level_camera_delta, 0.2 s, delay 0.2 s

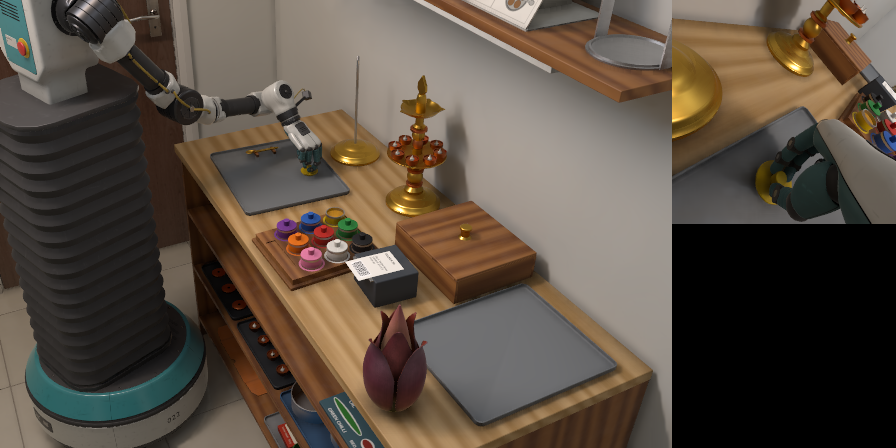R -61 1106 1954, 0 100 0, 76 0 -65, 7, tips 15 35 124, 24 57 126, 6 56 125, -10 40 63, -21 40 57. Base. Camera 1924, 1 56 83, 100 -2 0

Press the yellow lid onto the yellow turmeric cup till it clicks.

R502462492500500500493t502516494i498491497m500492497r500500496l501500498 B500500500
